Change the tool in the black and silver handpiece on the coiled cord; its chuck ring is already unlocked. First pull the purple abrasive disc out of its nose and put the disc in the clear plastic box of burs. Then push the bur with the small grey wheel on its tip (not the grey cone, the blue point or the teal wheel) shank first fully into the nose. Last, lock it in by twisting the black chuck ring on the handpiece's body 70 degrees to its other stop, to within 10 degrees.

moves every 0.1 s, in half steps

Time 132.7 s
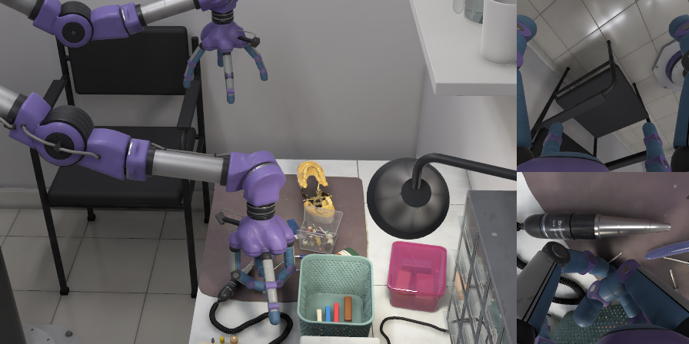C534 R500794565500598478598504518000t500497663i474500613m500509665r354500657 L473763748500600500517500401195t500610679i610500679m500390679r390500679

R500496500
hold
hold
hold
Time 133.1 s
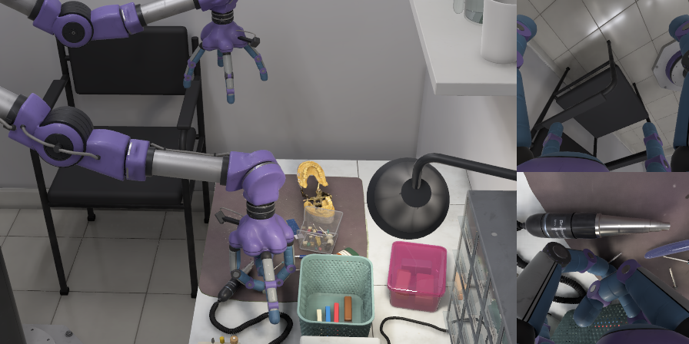C534 R500793565500598478598504518000t500497664i474500613m500510665r354500657 L473763748500600500517500401195t500610679i610500679m500390679r390500679

R502498500
R502496500
R500494500
R498492500
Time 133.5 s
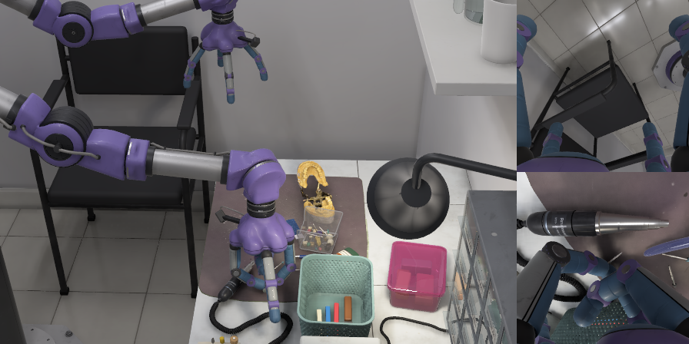C534 R500792565500598478598504518000t500497663i474500613m500509665r354500657 L473763748500600500517500401195t500610679i610500679m500390679r390500679

R498488502
R498484504
R499484506
R498484504
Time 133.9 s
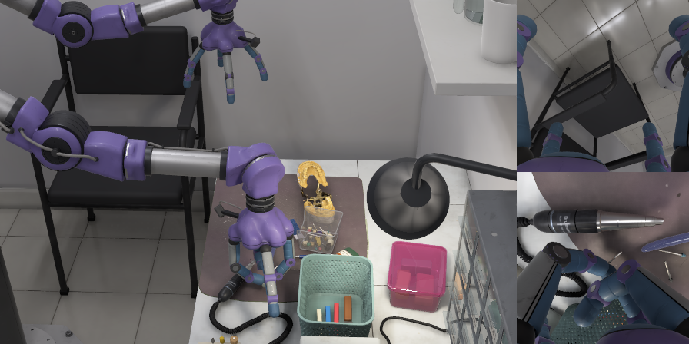C534 R500789566500598478598503518000t500497664i474500613m500509665r354500657 L473763748500600500517500401195t500610679i610500679m500390679r390500679

R498486504
R498490502
hold
hold
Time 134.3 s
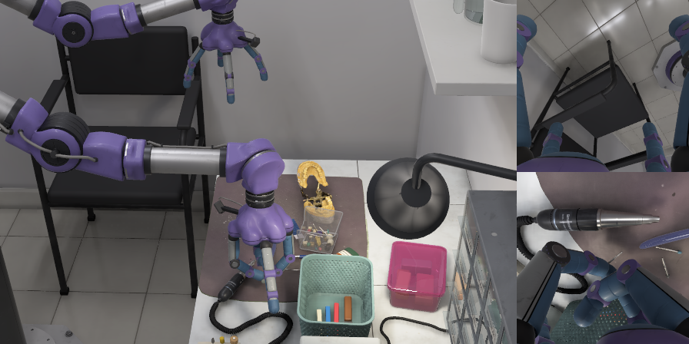C534 R500787566500598478598504518000t500497663i474500613m500509665r354500657 L473763748500600500517500401195t500610679i610500679m500390679r390500679

hold
R497492508
R496482519
R492468531
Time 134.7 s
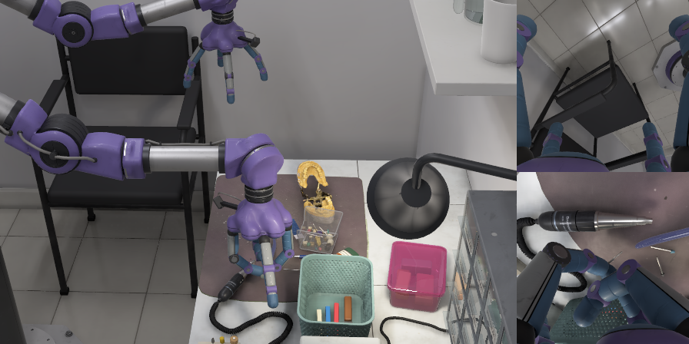C534 R499785569500598478598503518000t500497664i474500613m500509665r354500657 L473763748500600500517500401195t500610679i610500679m500390679r390500679

R489456542
R488448550
R488446552500498502500
R489452548500492504500
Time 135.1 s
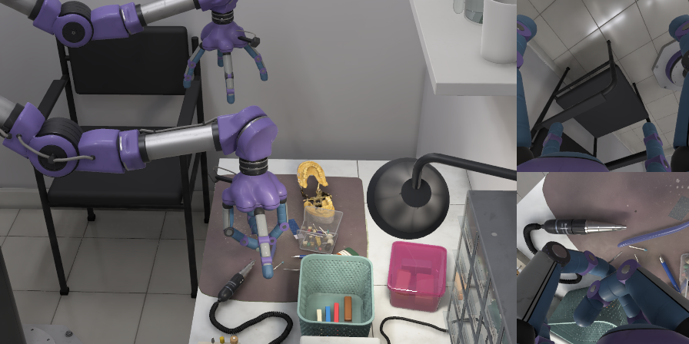C534 R497773579501598478598503519000t500497663i474500613m500509665r354500657 L473763748500600500517500401195t500610679i610500679m500390679r390500679

R493462541503482506500
R497478530503468508500
R500492520505456509500
R504502514505448511500
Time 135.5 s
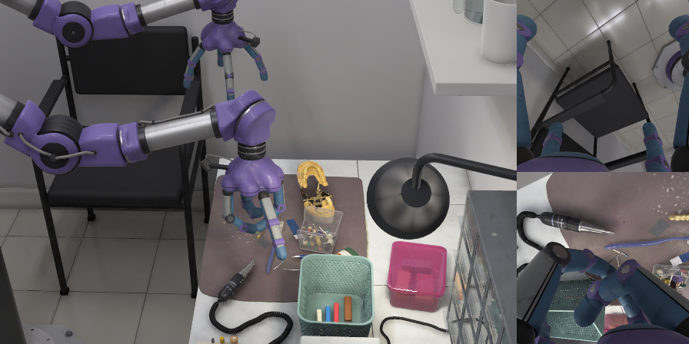C534 R496770585501598481589508544000t500497664i474500613m500509665r354500657 L473763748500600500517500401195t500610679i610500679m500390679r390500679

R505506507505444511500
R507508509505444511500
R507506507505444509500
R505506507505442507500
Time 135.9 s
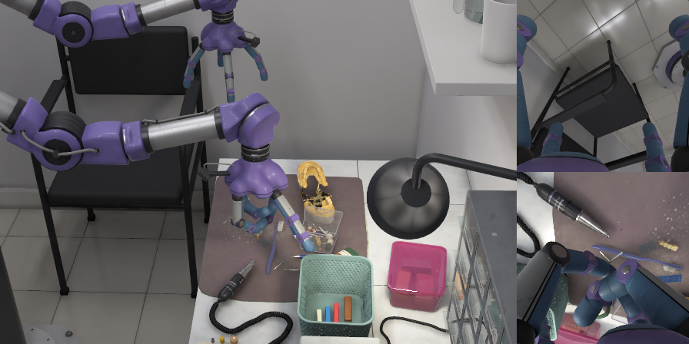C534 R497771587500599485562512577000t500497663i474500613m500509665r354500657 L473763748500600500517500401195t500610679i610500679m500390679r390500679

R505508507507442507500
R505508509507442507500
R507506509505442506500
R507506509505442506500
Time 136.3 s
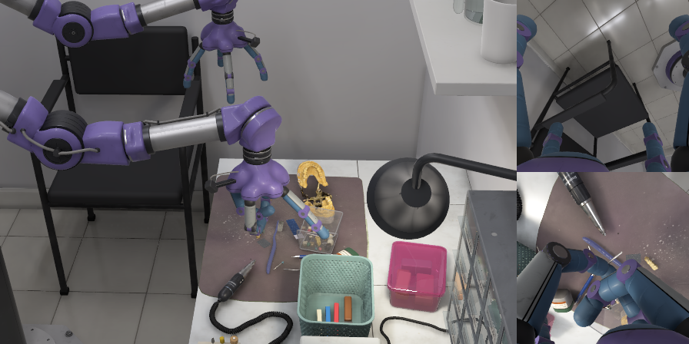C534 R499773589500599489523510597000t500497664i474500613m500509665r354500657 L473763748500600500517500401195t500610679i610500679m500390679r390500679

R505506509505442506500
R505506507507440505500
R505506507506440503500
R507506507504442504500
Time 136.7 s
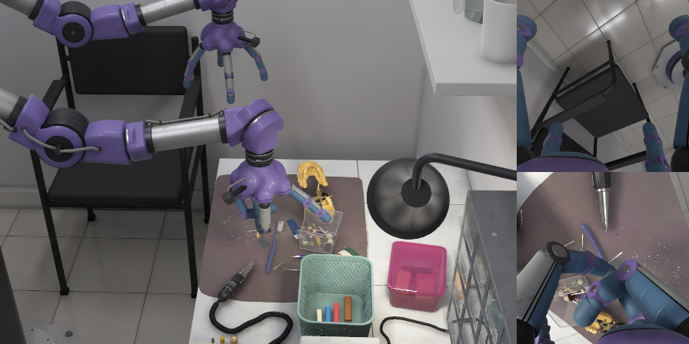C534 R500774591500600494478506597000t500497663i474500613m500509665r354500657 L473763748500600500517500401195t500610679i610500679m500390679r390500679

R505506509504442504500
R505504509506442501500
R505506507506442501500
R507506507506442499500
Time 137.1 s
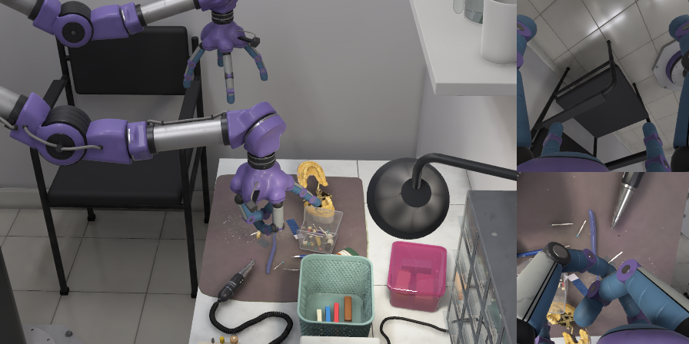C534 R501775593500600498439502579000t500497664i474500613m500509665r354500657 L473763748500600500517500401195t500610679i610500679m500390679r390500679

R507506507504444500500
R503514506504450500500
R502524504504460500500
R500540500502476500500
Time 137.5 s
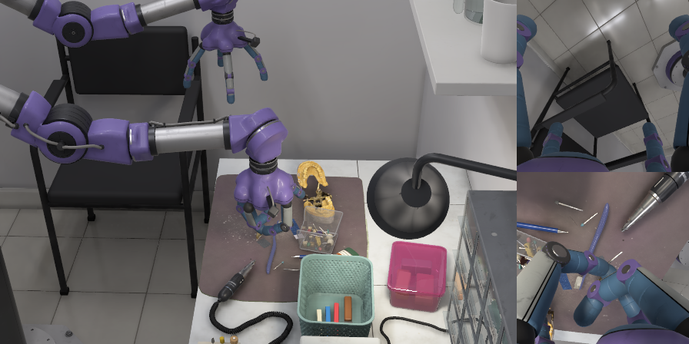C534 R502779594500600501416500555000t500497663i474500613m500509665r354500657 L473763748500600500517500401195t500610679i610500679m500390679r390500679

R500550498500488500500
R498550498
R500542496
R500532496
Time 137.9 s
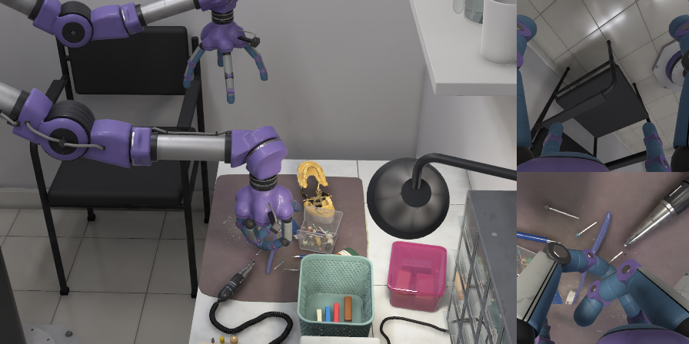C534 R501789593500600501414499552000t500497664i474500613m500509665r354500657 L473763748500600500517500401195t500610679i610500679m500390679r390500679

R500522498
R498514500
R498508500
hold
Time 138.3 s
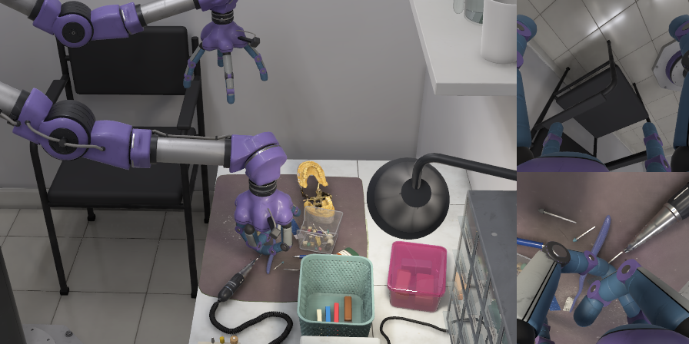C534 R501792593500600501415500552000t500497663i474500613m500509665r354500657 L473763748500600500517500401195t500610679i610500679m500390679r390500679

hold
hold
R500500498
R498500498
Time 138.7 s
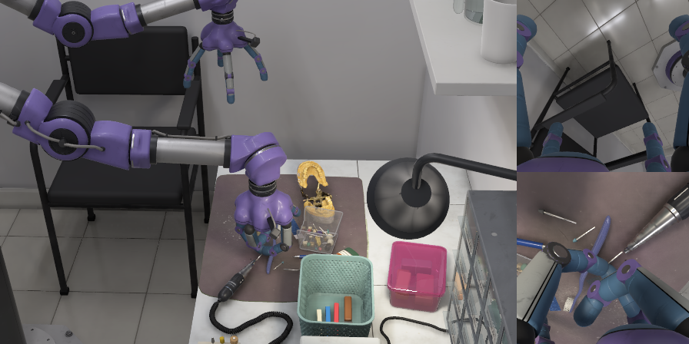C534 R501792593500600501415500552000t500497664i474500613m500509665r354500657 L473763748500600500517500401195t500610679i610500679m500390679r390500679

hold
R498498500
hold
hold
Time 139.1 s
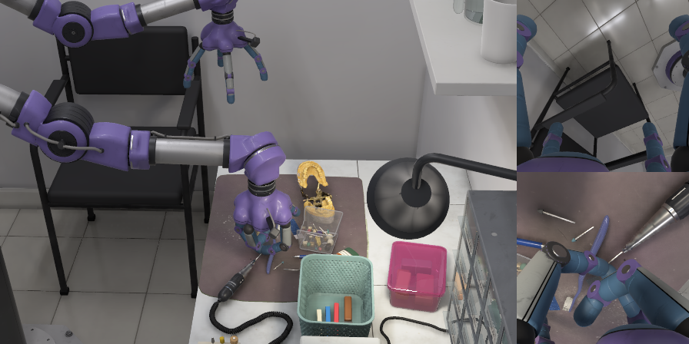C534 R501792593501600501415500552000t500497663i474500613m500509665r354500657 L473763748500600500517500401195t500610679i610500679m500390679r390500679

hold
R498500498
hold
hold
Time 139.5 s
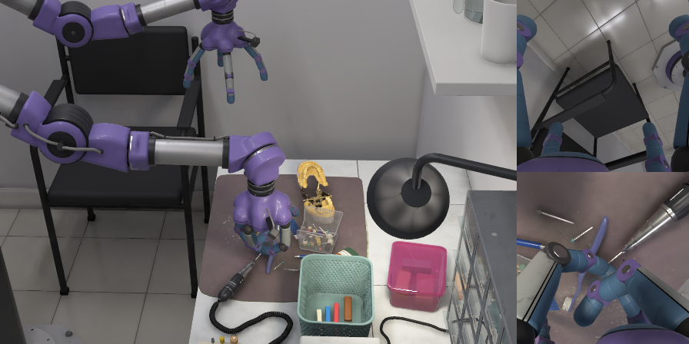C534 R500792593500600501415500552000t500497664i474500613m500509665r354500657 L473763748500600500517500401195t500610679i610500679m500390679r390500679

hold
R500502500
hold
hold
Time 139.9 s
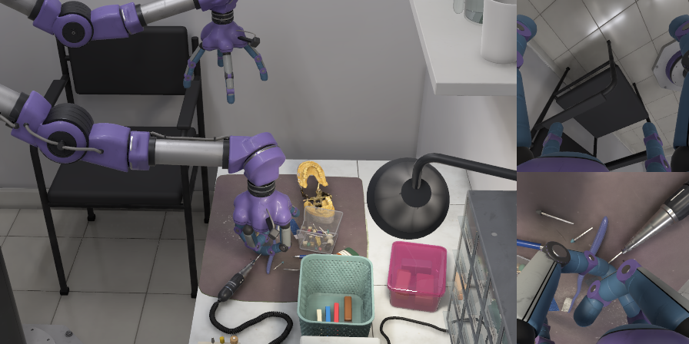C534 R500792593500600501415500552000t500497663i474500613m500509665r354500657 L473763748500600500517500401195t500610679i610500679m500390679r390500679

R498500500
R498500498
hold
R500500498
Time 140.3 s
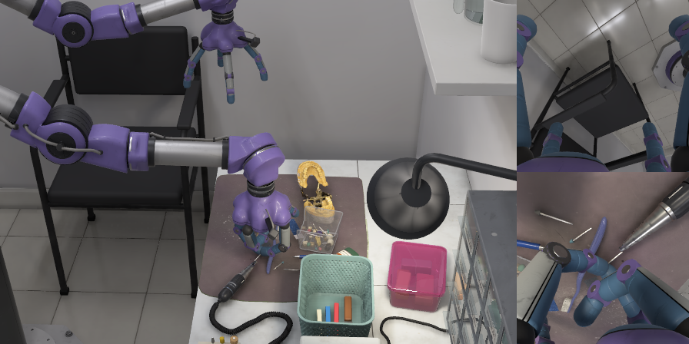C534 R500792593500600501415500552000t500497664i474500613m500509665r354500657 L473763748500600500517500401195t500610679i610500679m500390679r390500679

R500500498
R498500496
hold
hold
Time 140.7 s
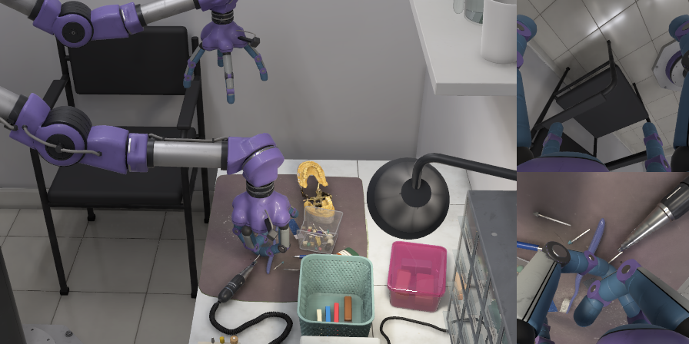C534 R500792592500600501415500552000t500497663i474500613m500509665r354500657 L473763748500600500517500401195t500610679i610500679m500390679r390500679

hold
R502500502
R505500506
R507498507
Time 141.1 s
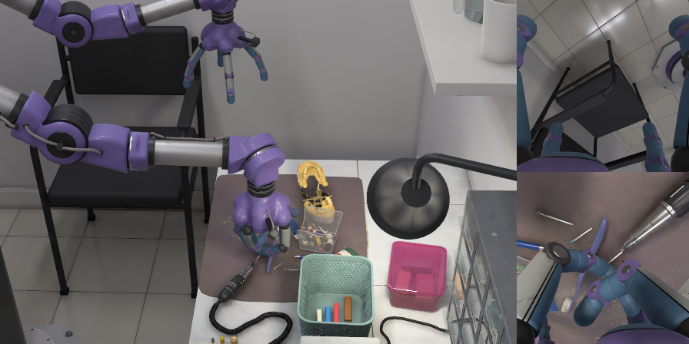C534 R500792593500600501415500552000t500497664i474500613m500509665r354500657 L473763748500600500517500401195t500610679i610500679m500390679r390500679

R507498505
R506500501
R506498499
hold
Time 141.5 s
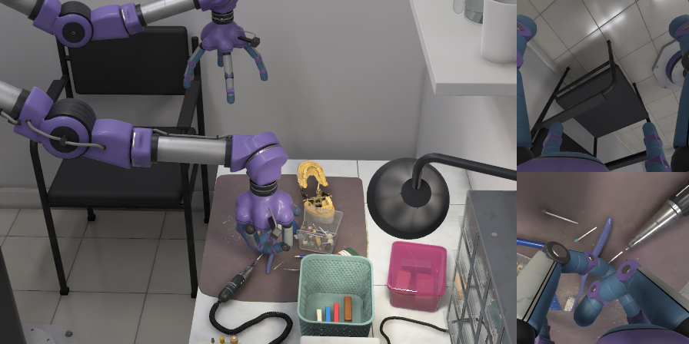C534 R502792593500600501415500552000t500497663i474500613m500509665r354500657 L473763748500600500517500401195t500610679i610500679m500390679r390500679

R500500498
R500500496
R500500496
hold
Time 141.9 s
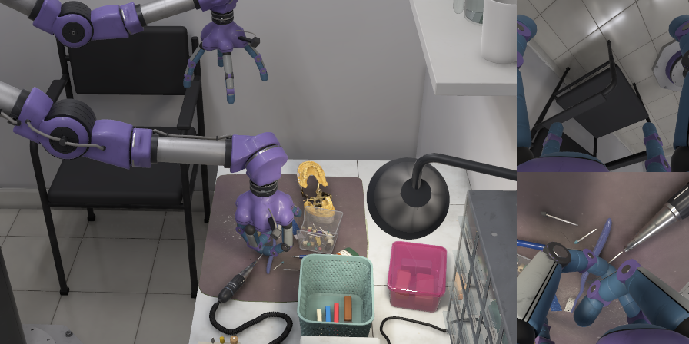C534 R501792592500600501415500552000t500497664i474500613m500509665r354500657 L473763748500600500517500401195t500610679i610500679m500390679r390500679

hold
hold
R498500498
hold
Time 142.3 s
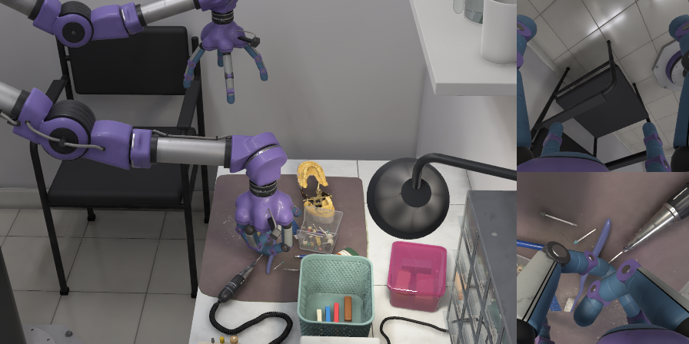C534 R501792592500600501415500552000t500497663i474500613m500509665r354500657 L473763748500600500517500401195t500610679i610500679m500390679r390500679

R498500498
hold
hold
R500500500
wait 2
R500500498
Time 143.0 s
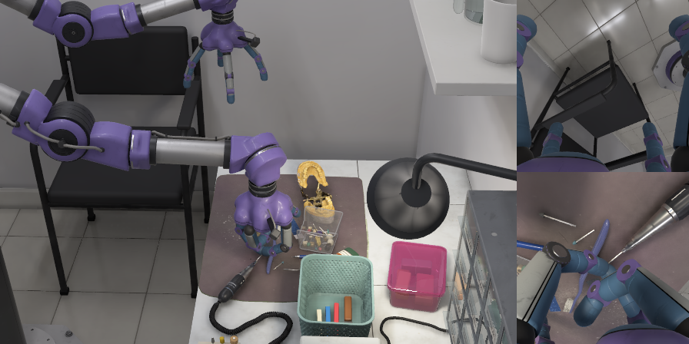C534 R501792592500600501415500552000t500497664i474500613m500509665r354500657 L473763748500600500517500401195t500610679i610500679m500390679r390500679

hold
R500500498
R500500498
hold
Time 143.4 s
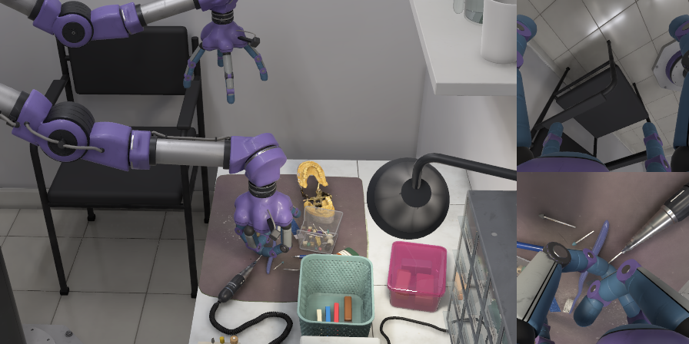C534 R501792592500600501415500552000t500496664i474500613m500509665r354500657 L473763748500600500517500401195t500610679i610500679m500390679r390500679

hold
R500500500
hold
hold
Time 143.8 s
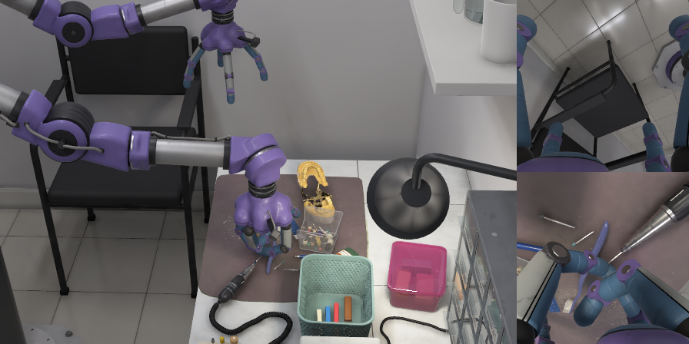C534 R501792592500600501415500552000t500497664i474500613m500509665r354500657 L473763748500600500517500401195t500610679i610500679m500390679r390500679

hold
hold
hold
R498502498
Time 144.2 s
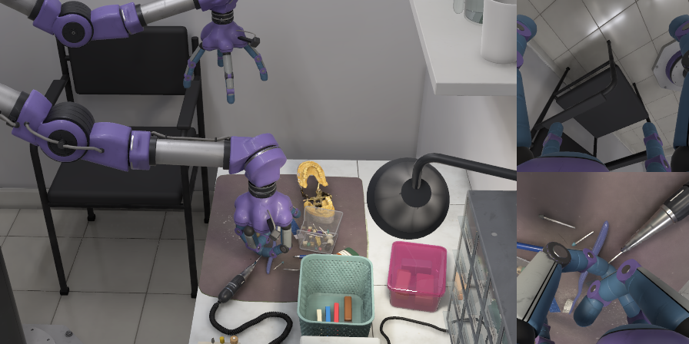C534 R501792592500600501415500552000t500496664i474500613m500509665r354500657 L473763748500600500517500401195t500610679i610500679m500390679r390500679

hold
R500500498
hold
hold
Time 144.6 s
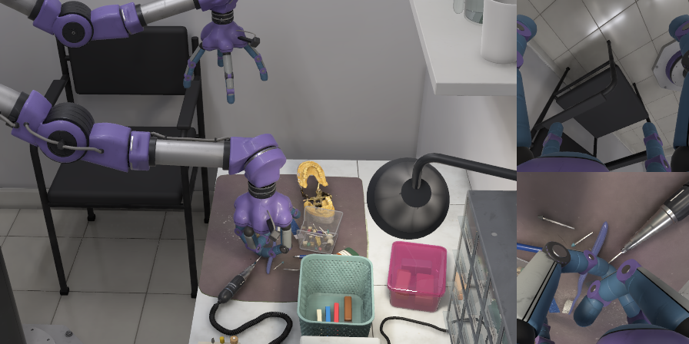C534 R501792591500600501415500552000t500497664i474500613m500509665r354500657 L473763748500600500517500401195t500610679i610500679m500390679r390500679

R500500502
hold
R502500502
hold
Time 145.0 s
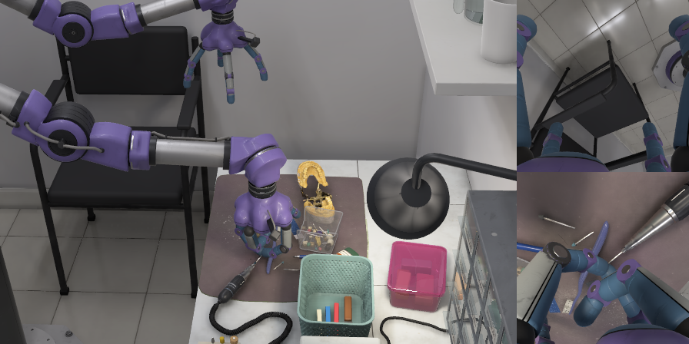C534 R501792591500600501415500552000t500496664i474500613m500509665r354500657 L473763748500600500517500401195t500610679i610500679m500390679r390500679

hold
R498502500
hold
hold
hold
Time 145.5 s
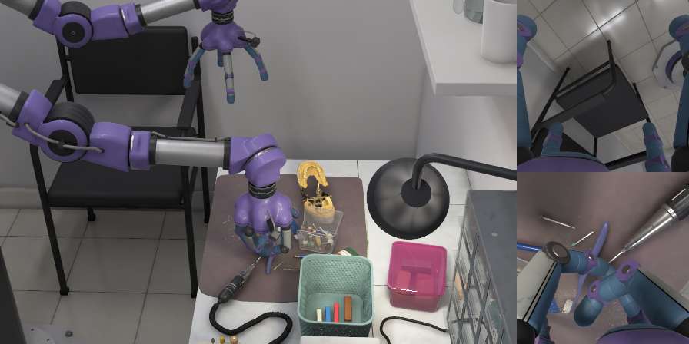C534 R501792592500600501415500552000t500497663i474500613m500509665r354500657 L473763748500600500517500401195t500610679i610500679m500390679r390500679

hold
R500500498
hold
hold
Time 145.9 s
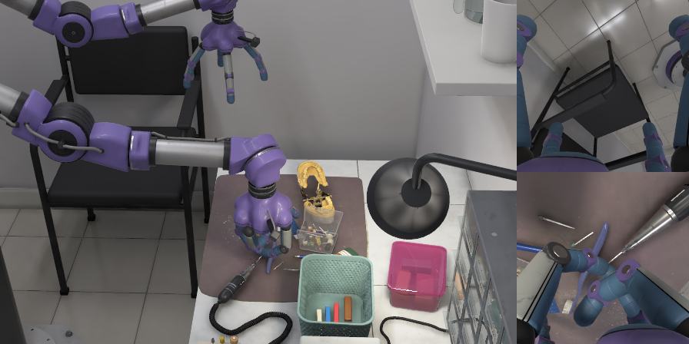C534 R501792591500600501415500552000t500497664i474500613m500509665r354500657 L473763748500600500517500401195t500610679i610500679m500390679r390500679

hold
hold
hold
R500500498
hold
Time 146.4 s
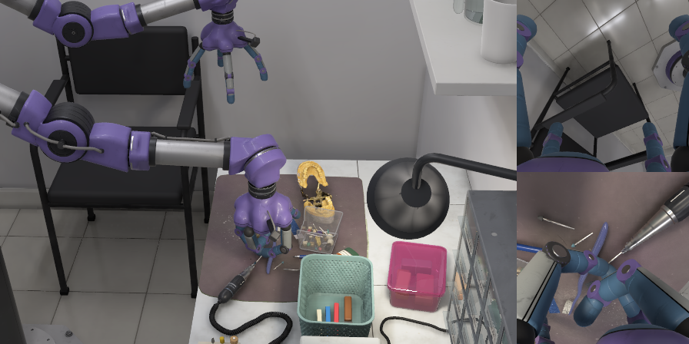C534 R501792591500600501415500552000t500497664i474500613m500509665r354500657 L473763748500600500517500401195t500610679i610500679m500390679r390500679

hold
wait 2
R498500498
hold
hold
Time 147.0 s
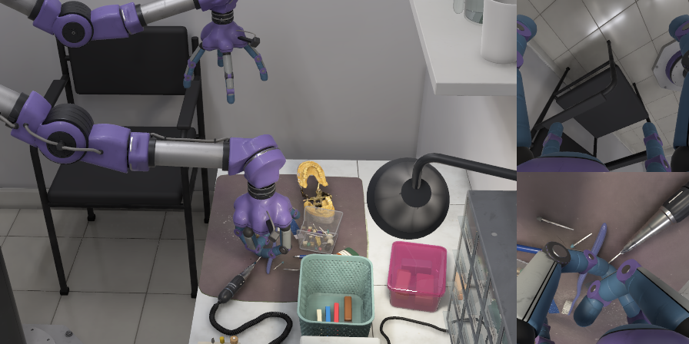C534 R500792591501600501415500552000t500497664i474500613m500509665r354500657 L473763748500600500517500401195t500610679i610500679m500390679r390500679

R500500498
hold
R498500498
hold
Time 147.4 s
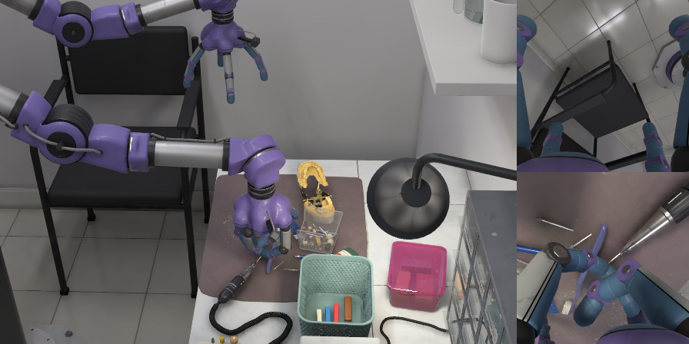C534 R500792591501600501415500552000t500496664i474500613m500509665r354500657 L473763748500600500517500401195t500610679i610500679m500390679r390500679

hold
hold
R500500498
R500500496
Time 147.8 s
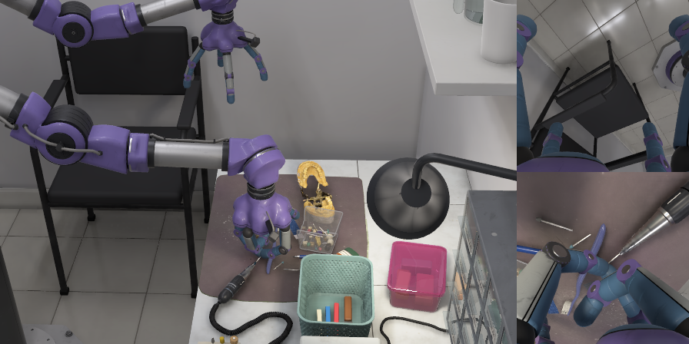C534 R500792590500600501415500552000t500497664i474500613m500509665r354500657 L473763748500600500517500401195t500610679i610500679m500390679r390500679

R498500496
R498500496
R498500496
R498500496
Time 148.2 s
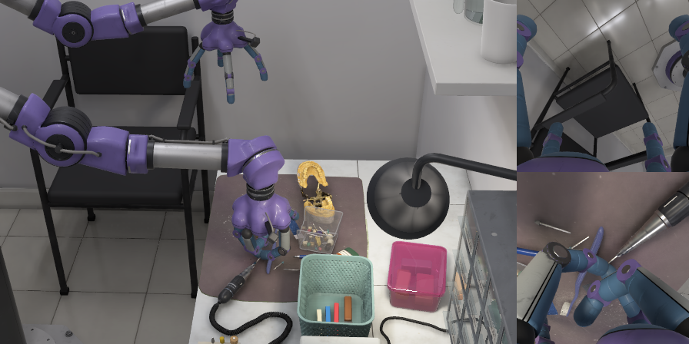C534 R500792590500600501415500552000t500496664i474500613m500509665r354500657 L473763748500600500517500401195t500610679i610500679m500390679r390500679

R498500496
R498500496
R498500496
R498500496
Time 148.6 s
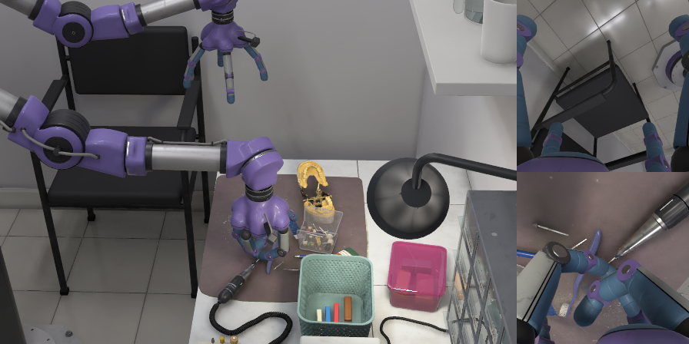C534 R499792589500600501415500552000t500497664i474500613m500509665r354500657 L473763748500600500517500401195t500610679i610500679m500390679r390500679

hold
hold
hold
Rt500502498m500499499
hold
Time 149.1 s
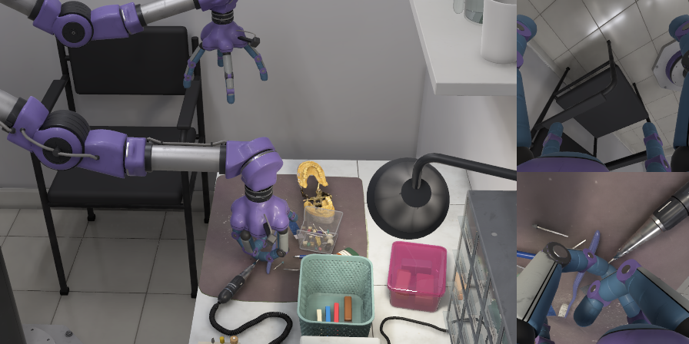C534 R499792588500600501415500552000t500496664i474500613m500509665r354500657 L473763748500600500517500401195t500610679i610500679m500390679r390500679

hold
hold
hold
Rt500501499
